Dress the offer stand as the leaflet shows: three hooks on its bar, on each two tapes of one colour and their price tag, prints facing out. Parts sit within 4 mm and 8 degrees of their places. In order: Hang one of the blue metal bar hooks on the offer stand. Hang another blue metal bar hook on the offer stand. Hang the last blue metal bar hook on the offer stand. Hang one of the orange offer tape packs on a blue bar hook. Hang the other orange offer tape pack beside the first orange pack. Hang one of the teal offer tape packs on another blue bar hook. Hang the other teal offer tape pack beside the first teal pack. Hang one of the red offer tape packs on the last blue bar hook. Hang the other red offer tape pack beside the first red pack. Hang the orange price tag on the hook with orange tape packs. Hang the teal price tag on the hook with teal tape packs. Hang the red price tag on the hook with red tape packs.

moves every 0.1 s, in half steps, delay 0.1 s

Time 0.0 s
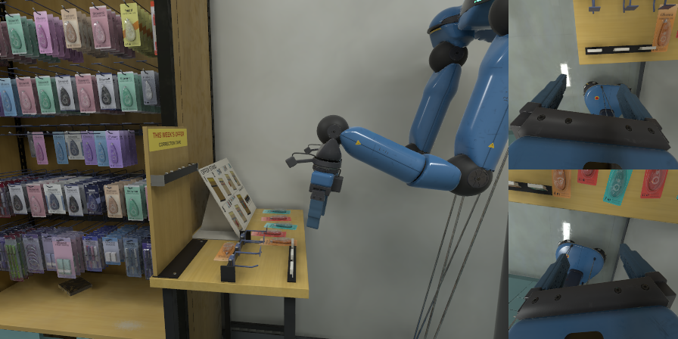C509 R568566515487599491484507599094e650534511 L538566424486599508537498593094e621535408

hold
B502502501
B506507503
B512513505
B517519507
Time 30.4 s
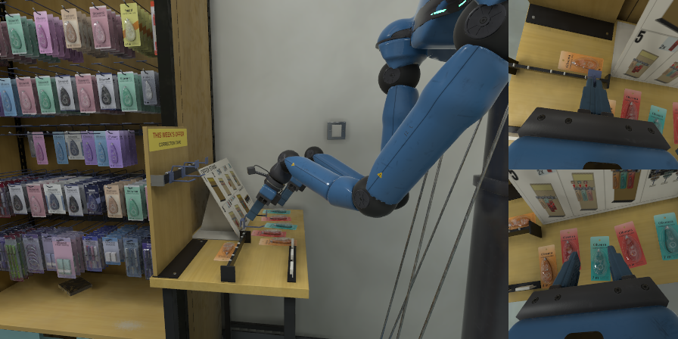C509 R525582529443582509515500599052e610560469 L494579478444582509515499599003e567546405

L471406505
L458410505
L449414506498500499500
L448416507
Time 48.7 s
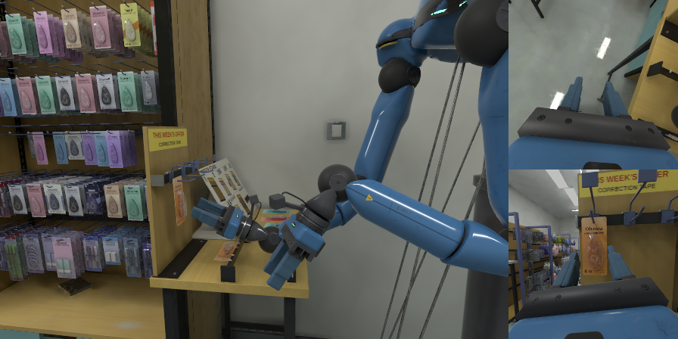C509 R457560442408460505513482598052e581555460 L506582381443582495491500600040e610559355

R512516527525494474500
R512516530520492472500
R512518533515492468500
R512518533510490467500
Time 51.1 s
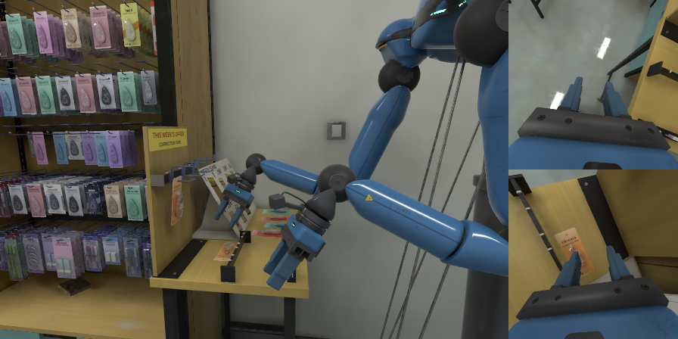C509 R472586476453584475415463537049e577554475 L506582381443582495491500600040e610559355

R510520513504480470500
R510520510502482468500
R511518506502482468500
R510512503501484473500
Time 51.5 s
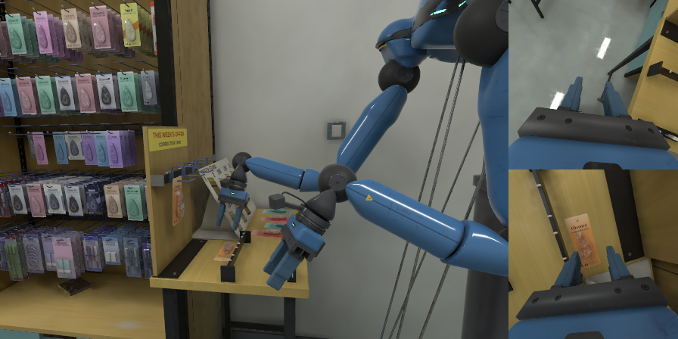C509 R474591479478593471404484523049e566549478 L506582381443582495491500600040e610559355

R507508501499490479500
R504506501498494486500
R503504500499496492500
hold
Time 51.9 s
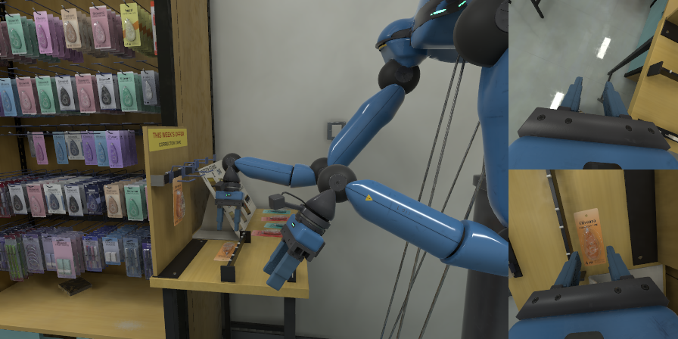C509 R475593479494595470401498516049e557543480 L506582381443582495491500600040e610559355

hold
R500500500500500500500
hold
hold
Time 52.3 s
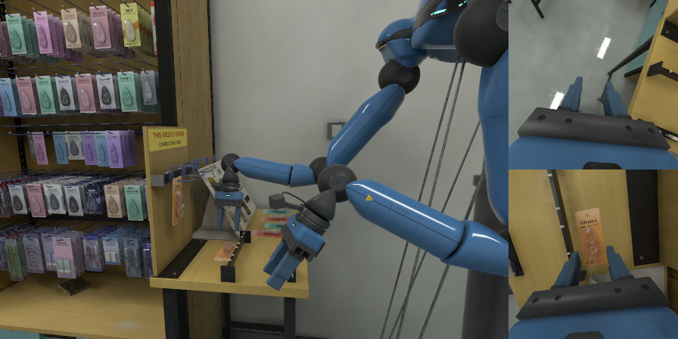C509 R476593479495595470401500515049e557542480 L506582381443582495491500600040e610559355

hold
R502510491
R502524481
R501536483501500498500
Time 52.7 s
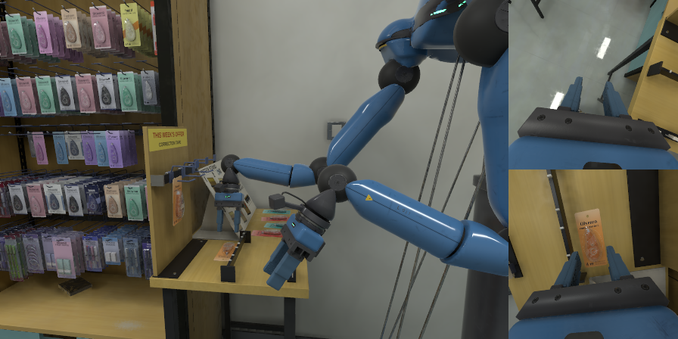C509 R476594478495595469401499515049e557543480 L506582381443582495491500600040e610559355

R499540489
R501540493
R501536498
R502526501
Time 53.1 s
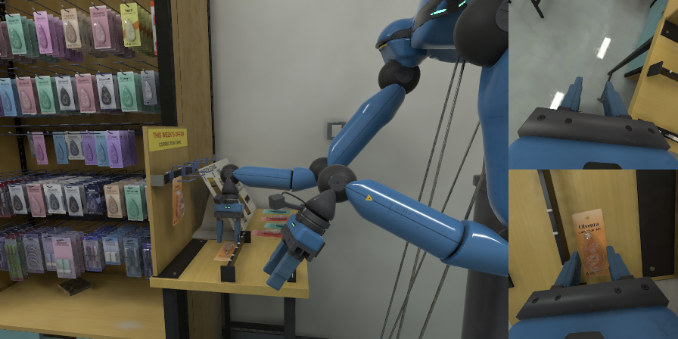C509 R476603475496595470401500515049e557543478 L506582381443582495491500600040e610559355

R502514501
R500508500
hold
hold
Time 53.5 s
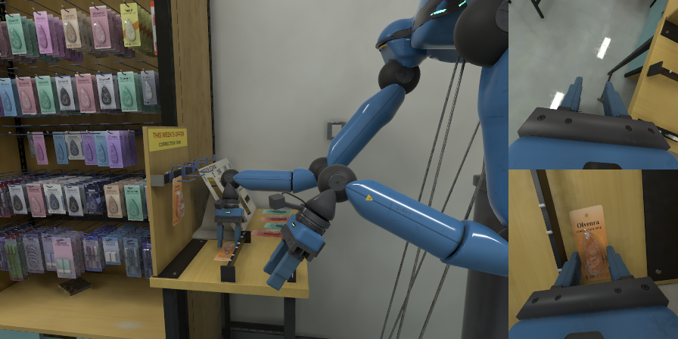C509 R476607475495595470401500515049e557543478 L506582381443582495491500600040e610559355

R500500500500500500460
R500500500498500499460
R500500500500500500460
R500498500500500500461
hold
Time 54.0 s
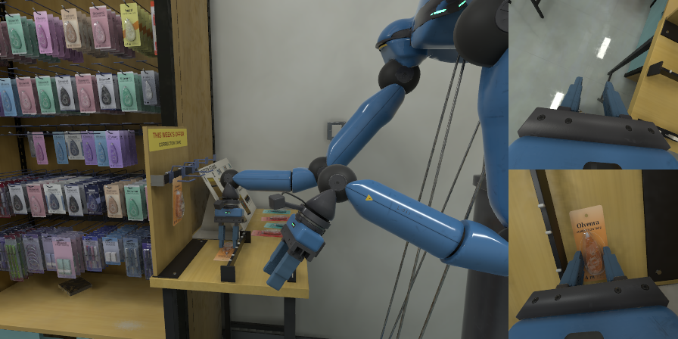C509 R476607476496595470401500515036e556542479 L506582381443582495491500600040e610559355

hold
hold
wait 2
R500484500
R500464500
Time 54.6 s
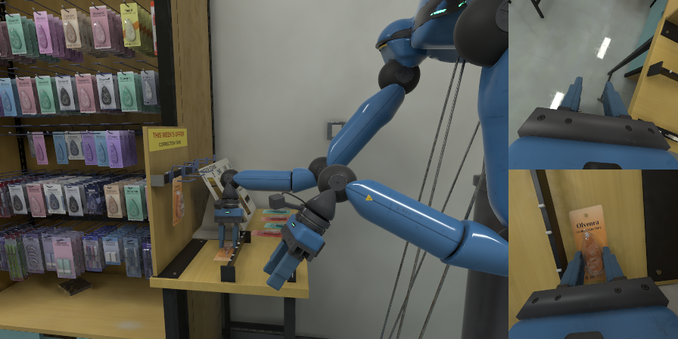C509 R476607475496595470401501515036e556542479 L506582381443582495491500600040e610559355

R503448500
R501442498499500502500
R498446499498500506500
R498454499497502510500
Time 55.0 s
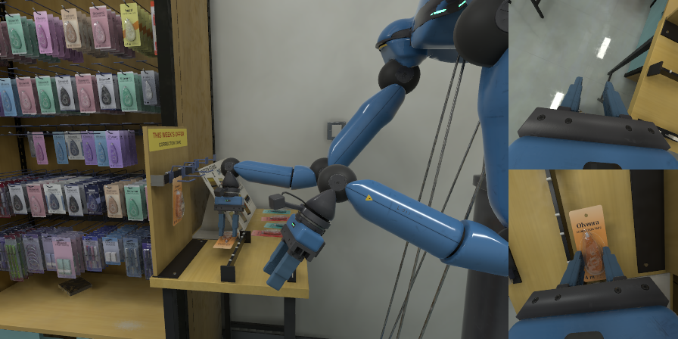C509 R476595475494595469401499515036e557543478 L506582381443582495491500600040e610559355

R495464496494504521500
R494472495489504530500
R493474492488504534500
R493472489487506533500
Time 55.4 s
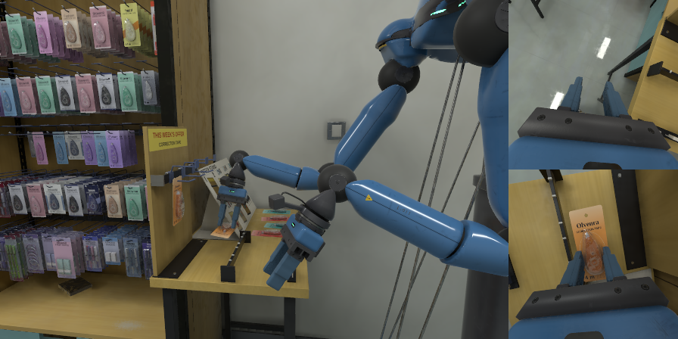C509 R474587475477591465403482519036e564547478 L506582381443582495491500600040e610559355

R494470485484506533500
R495470483482506532500
R498472483481506531500
R498472480479506529500
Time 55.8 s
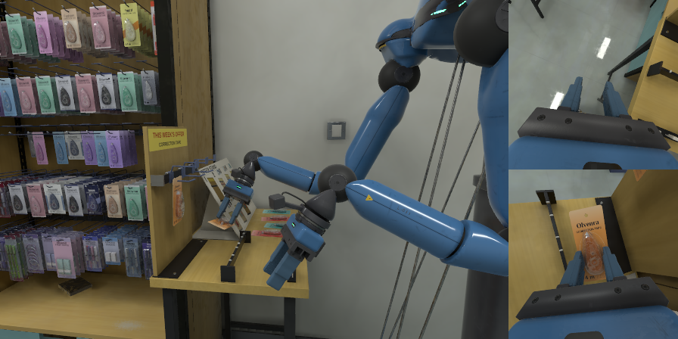C509 R473581471454577456411462526036e574553477 L506582381443582495491500600040e610559355

R499474479479508527500
R499474479477510525500
R500474477475510526500
R500474477473510525500
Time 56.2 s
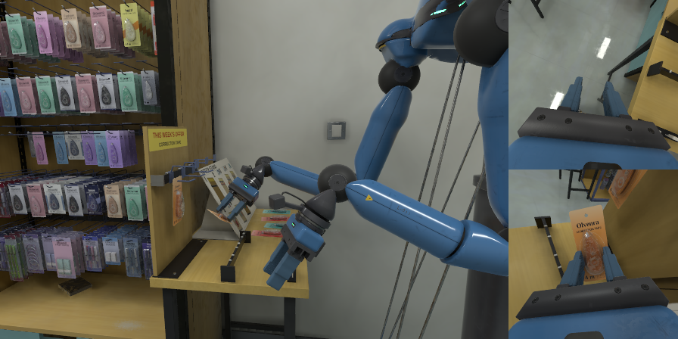C509 R473576467439561450421451537036e584557476 L506582381443582495491500600040e610559355

R501476480473510522500
R501478480472512519500
R502478478471514518500
R502478478470514515500
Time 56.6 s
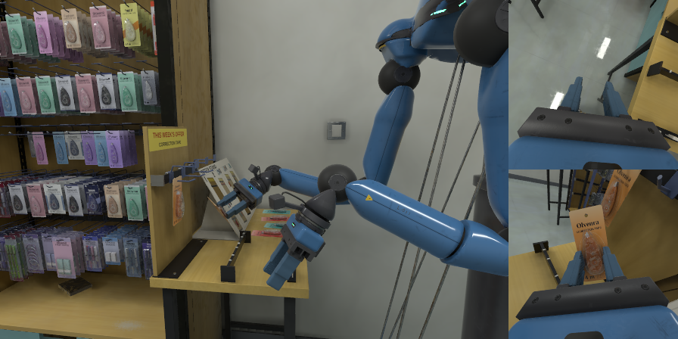C509 R473570462424535445435449556036e593559473 L506582381443582495491500600040e610559355

R501480480470514515500
R501480480470514515500
R501482480470514512500
R501482480470516509500
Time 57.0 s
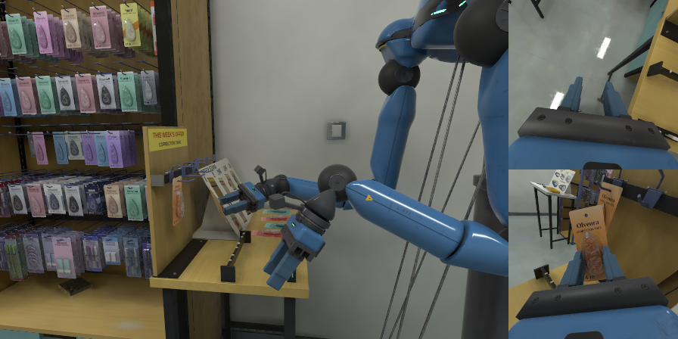C509 R473565457416514448448457574036e600560471 L506582381443582495491500600040e610559355

R503482480468518508500
R503480477469518506500
R503482474472522506500
R500482472478526505500
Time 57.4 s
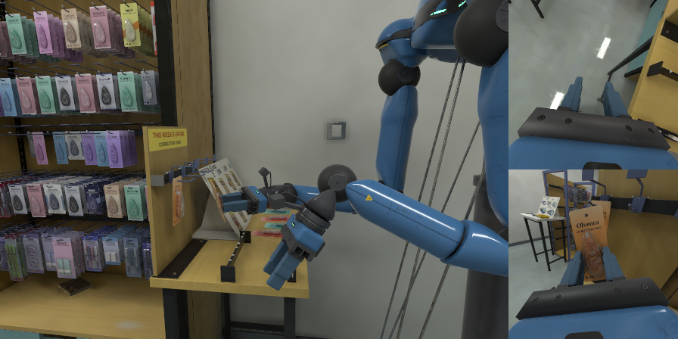C509 R473561453409498459461474588036e606560469 L506582381443582495491500600040e610559355

R499482469482528504500
R497478465486532504500
R494480462489534504500
R490484464492534501500
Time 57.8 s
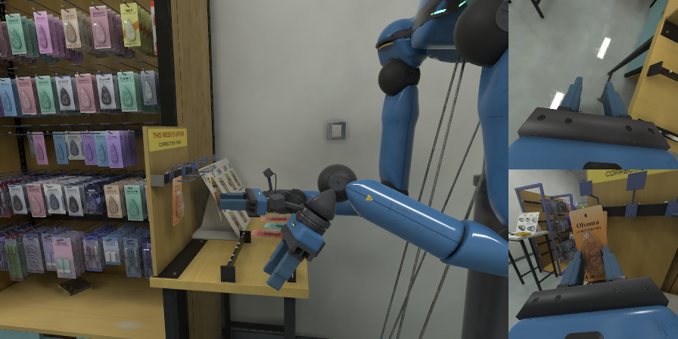C509 R473558446403492479480484597036e609560468 L506582381443582495491500600040e610559355

R485490470488534499500
R481496479485530496500
R480498489484524495500
R481500498487518494500
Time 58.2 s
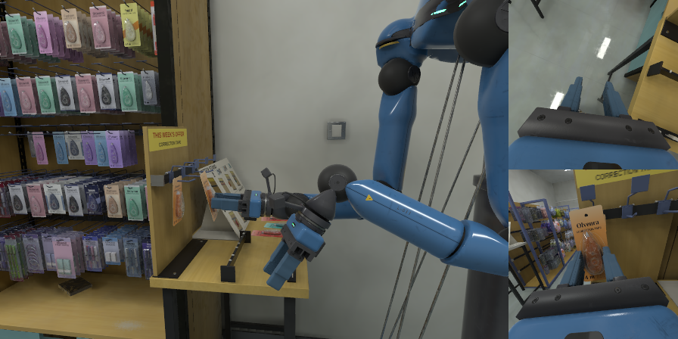C509 R469555439401492507507494600036e603560466 L506582381443582495491500600040e610559355

R488500503491510495500
R493500502494506498500
hold
R499498502
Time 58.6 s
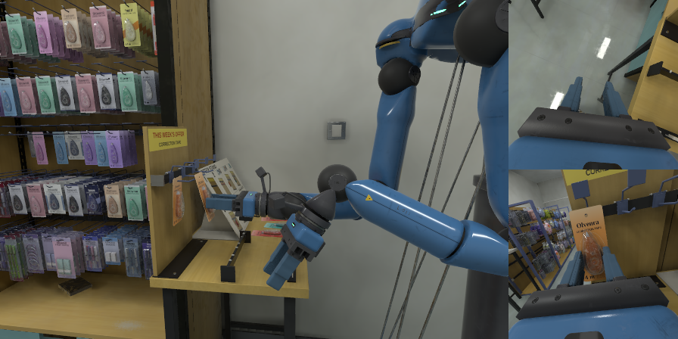C509 R467556439401495515515501599036e598560463 L506582381443582495491500600040e610559355

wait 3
R500500500
hold
hold
R496502499
R490506500501502498500
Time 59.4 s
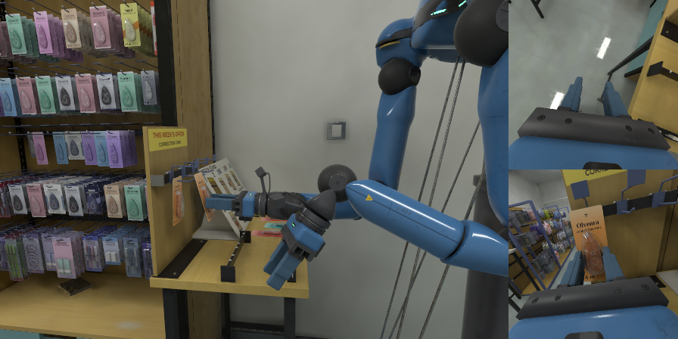C509 R466556440401495515515501599036e598559463 L506582381443582495491500600040e610559355

R487506500
R489504501500500500500
R492504501
R492504501500500503500
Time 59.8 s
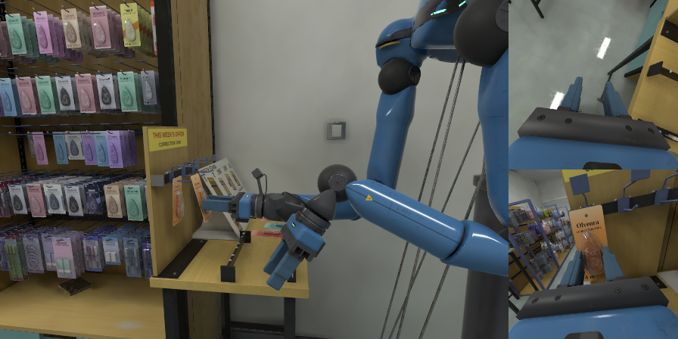C509 R464557440401496515515500599036e595559462 L506582381443582495491500600040e610559355

R492502501
R492502501
R494502501
R497502500
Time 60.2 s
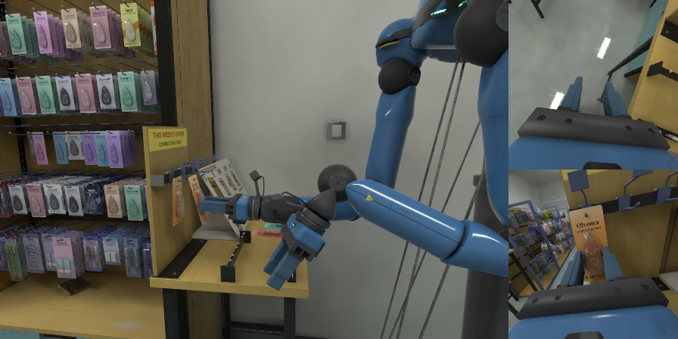C509 R462558440401494515515500599036e594559462 L506582381443582495491500600040e610559355

R497500500
hold
hold
hold
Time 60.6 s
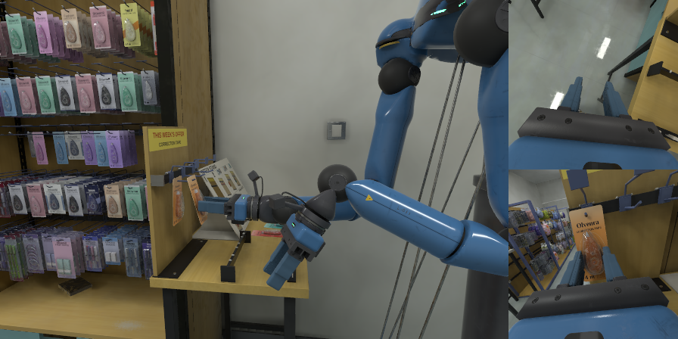C509 R461558440401494515515500599036e593559462 L506582381443582495491500600040e610559355

R494502501499500504500
R488502503499500507500
R482502504502500507500
R482504504502500507500
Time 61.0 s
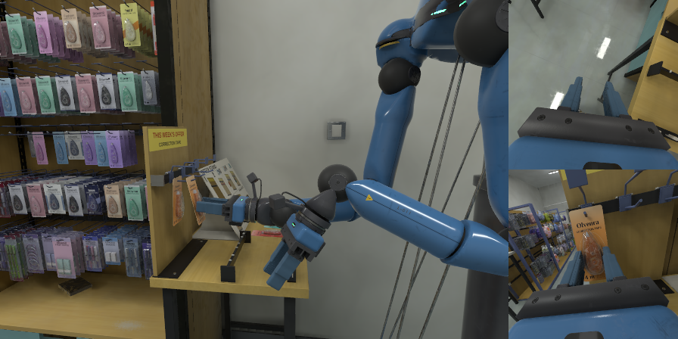C509 R460558440402492515515501599036e592558461 L506582381443582495491500600040e610559355

R483504502501500508500
R483500502501500508500
R479500504501500511500
R476502504502500514500
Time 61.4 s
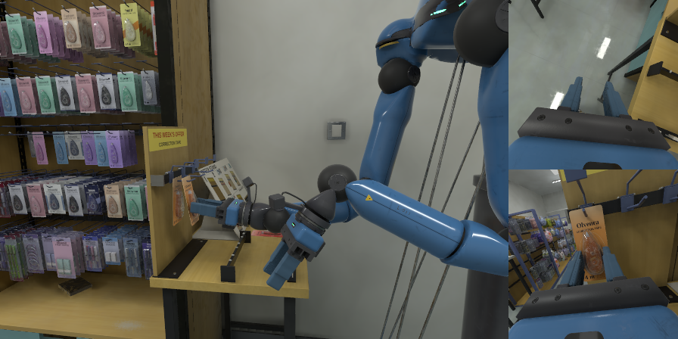C509 R455559441402484515516500599036e587557460 L506582381443582495491500600040e610559355

R482500501501500511500
R490500500501500506500
hold
R499500502502500501500
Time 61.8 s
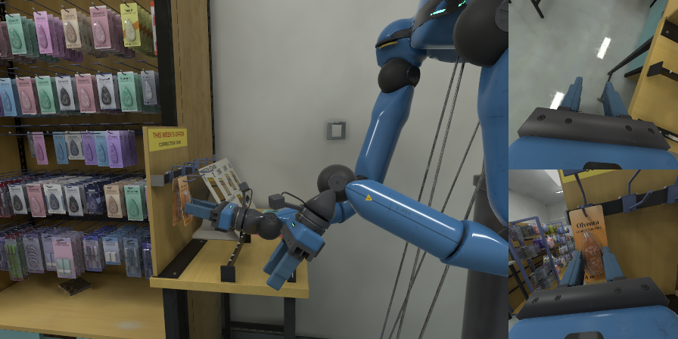C509 R452559441404478515515500599036e582556459 L506582381443582495491500600040e610559355

hold
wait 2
R500498500500500500516
hold
hold
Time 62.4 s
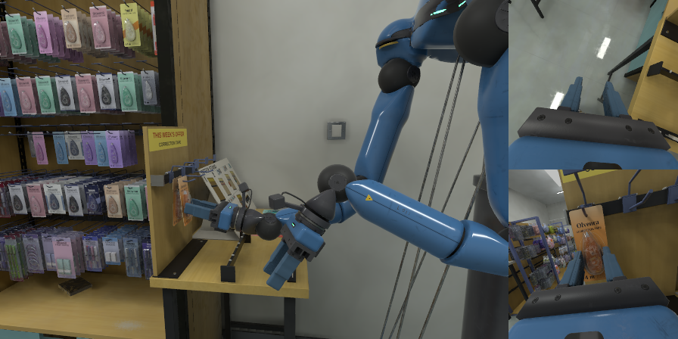C509 R452559442404477515515500599036e582556459 L506582381443582495491500600040e610559355

hold
hold
hold
hold
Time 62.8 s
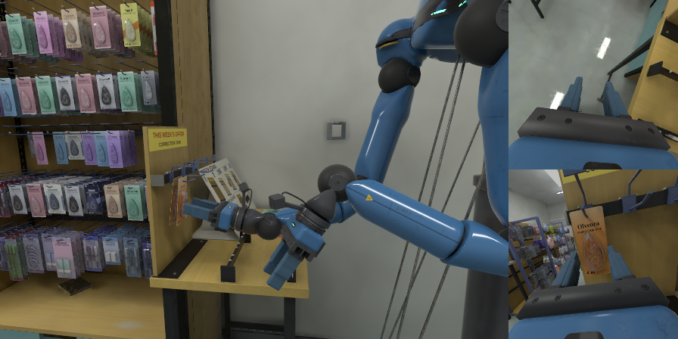C509 R452559442404477515515500599052e582556459 L506582381443582495491500600040e610559355

hold
hold
R517502498
R534506496500498500500
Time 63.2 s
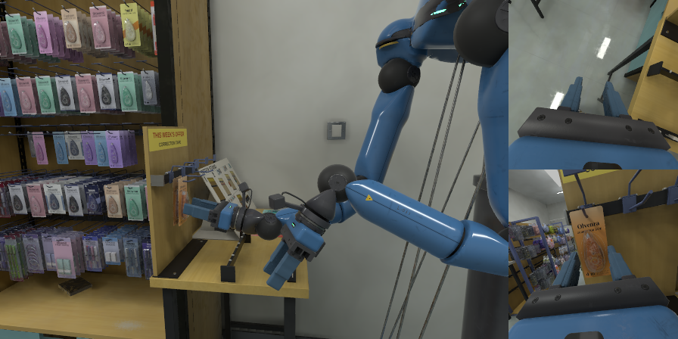C509 R452559442404477515515500599052e582556459 L506582381443582495491500600040e610559355

R542506498501494498500
R543506506502490497500
R543508529505486494500
R542512553506484489500
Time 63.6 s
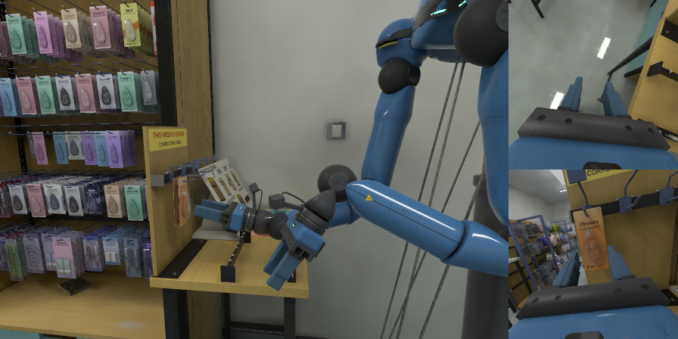C509 R460561442403479511511499599052e591558462 L506582380443582495491500600040e610559355

R540514565507488488500
R541514568508492486500
R539514569507494485500
R538514568505496484500
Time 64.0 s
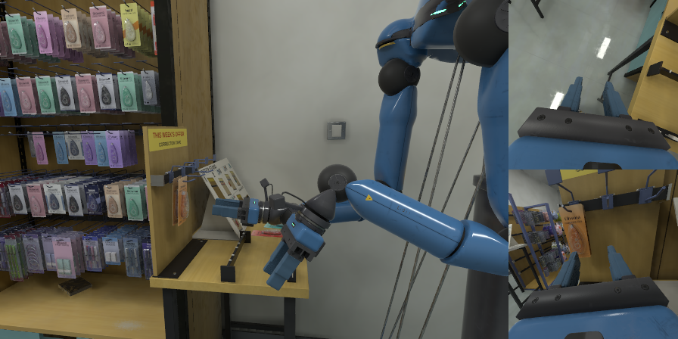C509 R469564455401488500501493600052e606560468 L506582381443582495491500600040e610559355

R534512560504498485500
R529512554504500485500
R527514552504502485500
R533518559503504480500
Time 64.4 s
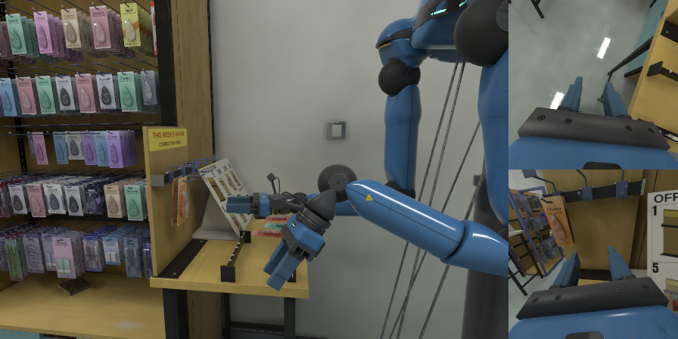C509 R477567468400500498498490599052e615560468 L506582381443582495491500600040e610559355

R538518568503504477500
R541520573503506477500
R543520572501506476500
R543522572500508474500
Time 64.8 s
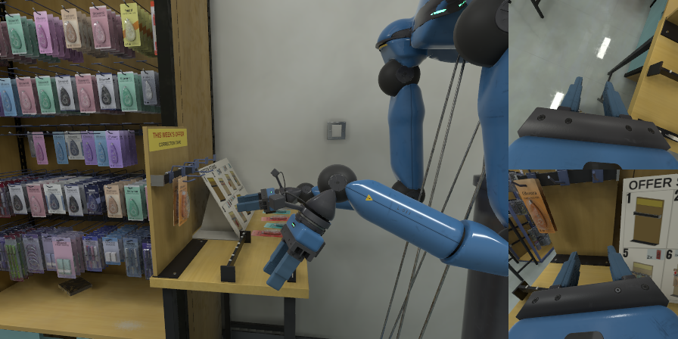C509 R485571482401516501499488599052e622560466 L506582381443582495491500600040e610559355

R543522572500510474500
R544522570500510474500
R544522568498512473500
R543524565498512473500
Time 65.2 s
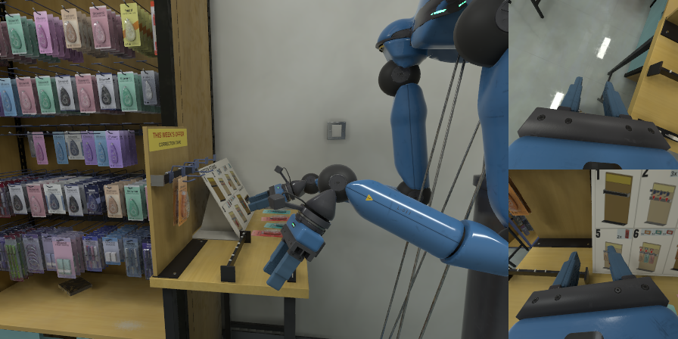C509 R495575498407535506502488599052e623559463 L506582381443582495491500600040e610559355

R544522563497512475500
R544522560494514475500
R545524559494514475500
R545526556494514475500
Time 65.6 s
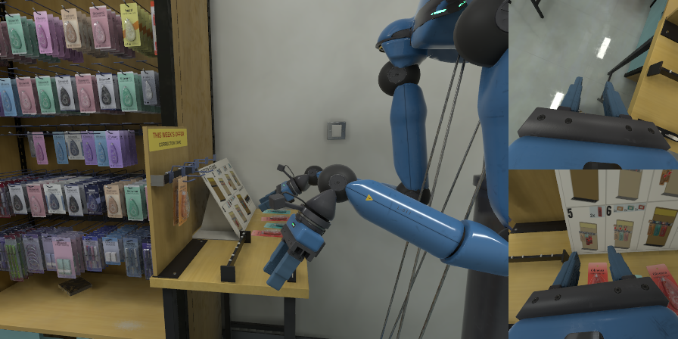C509 R506581512416553513509490599052e621559461 L506582381443582495491500600040e610559355

R546524552493514477500
R548524548491514475500
R551528542490514477500
R551530535490514477500
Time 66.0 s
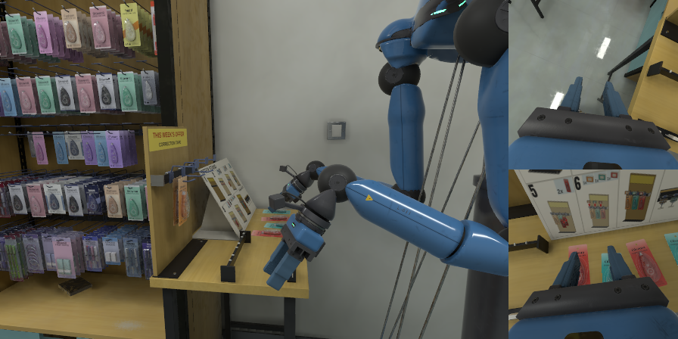C509 R516586523429568517518494598052e618560462 L506582381443582495491500600040e610559355

R552530528490512477500
R545526518491510480500
R537522509491508483500
R523516503493504489500
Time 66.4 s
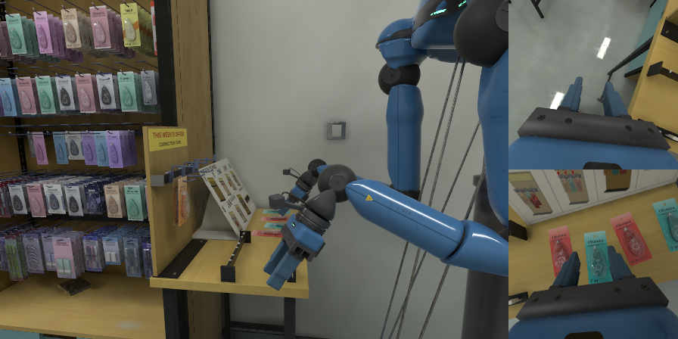C509 R527592529441579518526497597052e615560462 L506582381443582495491500600040e610559355

R513508500497502495500
R506504499
R503502500500500497500
hold
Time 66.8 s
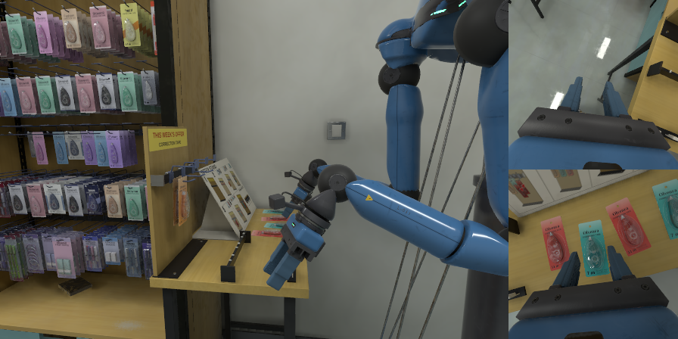C509 R531595530447584516528500596052e615560463 L506582381443582495491500600040e610559355

hold
hold
R494514501
R489528501502500501497
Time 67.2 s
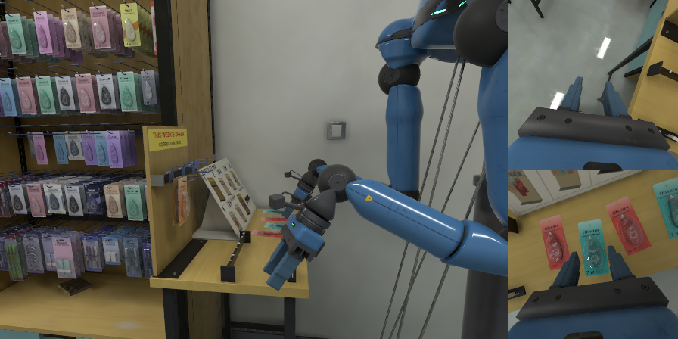C509 R531596530448584516528500596052e615560463 L506582381443582495491500600040e610559355

R487538500
R490540500499500502500
R494530501
R499516502
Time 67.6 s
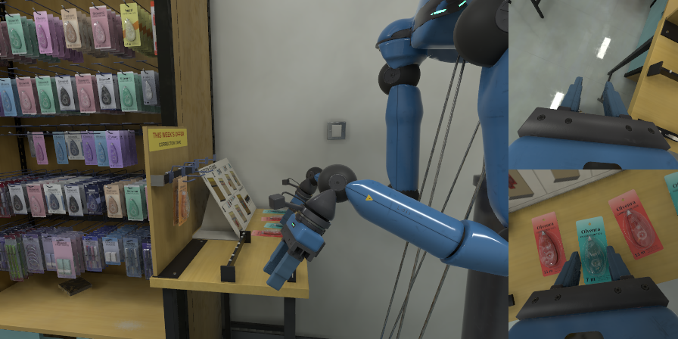C509 R529604530448584515528500596049e615560463 L506582381443582495491500600040e610559355

R502508501
R502504501
hold
hold
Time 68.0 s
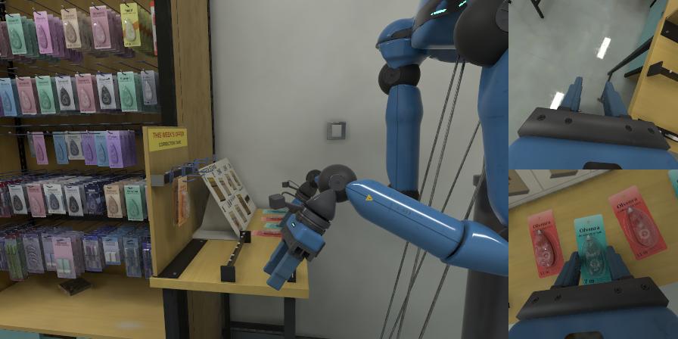C509 R529606530448584515528500596049e615560463 L506582381443582495491500600040e610559355

R500500500500500500460
R500500500500500500460
R500498500500500500460
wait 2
R500500500
R500500500500500500463
